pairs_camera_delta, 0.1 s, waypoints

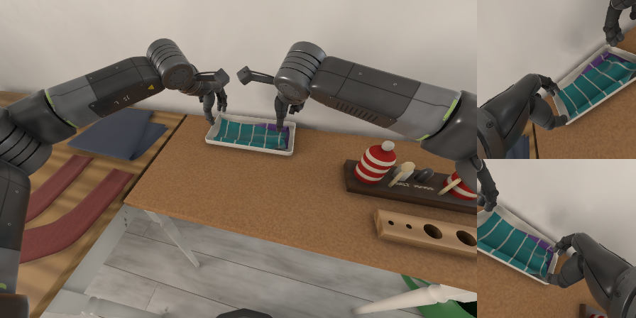R 121 -112 546, 3 62 78, 24 -77 60, 50, tips 15 15 125, 24 79 126, 7 80 126, -10 40 66, -21 39 60. L -67 -138 582, 9 63 77, -35 74 -57, 53, tips 15 -13 124, 24 -81 126, 6 -81 125, -10 -40 66, -21 -39 59. Base. Head 12 36. Camera 451, -4 -68 -73

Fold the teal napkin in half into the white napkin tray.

R: position x=+2 y=-8 z=-22 rotation rx=-0.1 ry=+0.7 rz=+0.0 grip=+31 thumb thumb_x=+0 thumb_y=-18 thumb_z=+0 index index_x=+0 index_y=+18 index_z=+0 middle middle_x=+0 middle_y=+17 middle_z=+0 ring ring_x=+0 ring_y=+0 ring_z=+0 little little_x=+0 little_y=+0 little_z=+0 | L: position x=-8 y=-8 z=-19 rotation rx=-0.4 ry=+0.2 rz=+0.2 grip=+31 thumb thumb_x=+0 thumb_y=+18 thumb_z=+0 index index_x=+0 index_y=-17 index_z=+0 middle middle_x=+0 middle_y=-17 middle_z=+0 ring ring_x=+0 ring_y=-1 ring_z=-1 little little_x=+0 little_y=+0 little_z=-1 | base forward=-1 left=+0 turn_left=+0.0 | head pan=-0.1 tilt=+0.0
